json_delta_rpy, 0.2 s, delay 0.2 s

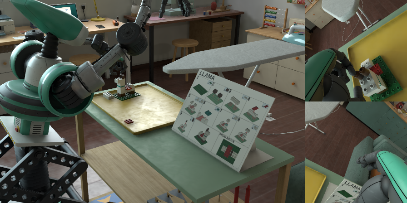R 599 -131 1265, 0 1 -100, 100 -9 -1, 96, tips 15 -12 123, 21 106 124, 4 106 125, -13 107 122, -28 104 102. L 540 272 892, 2 -1 -100, -99 -12 -2, 12, tips 17 -28 106, 18 -66 107, 7 -44 74, -10 -40 66, -21 -40 59. Base. Camera -352 -1435 1536, 50 77 -38, 84 -54 0

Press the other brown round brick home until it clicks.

{"left": {"position": {"x": -0.1, "y": -0.1, "z": 6.5}, "rotation": {"roll": -0.2, "pitch": 0.0, "yaw": 0.0}, "grip": 0.13}}
